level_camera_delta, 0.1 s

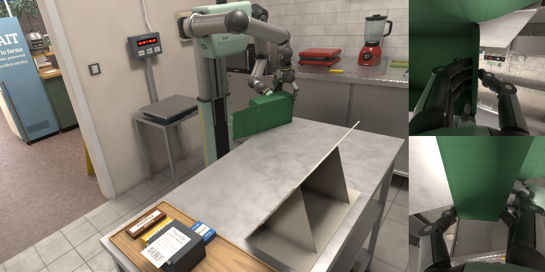R 398 501 1421, 13 98 14, -58 -4 82, 53, tips 0 -43 145, 23 78 145, 0 27 144, -23 77 145. L 391 574 1452, 41 24 -88, 90 1 43, 4, tips 0 9 145, 23 -14 146, 0 -13 146, -23 -12 145. Base. Camera 1516, -5 44 90, 99 11 0

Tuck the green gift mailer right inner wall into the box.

R509500496501496500485t500515498i500500500m500491499r500500500 L506500492500496500496t500486493i500510496m500506497r500502499
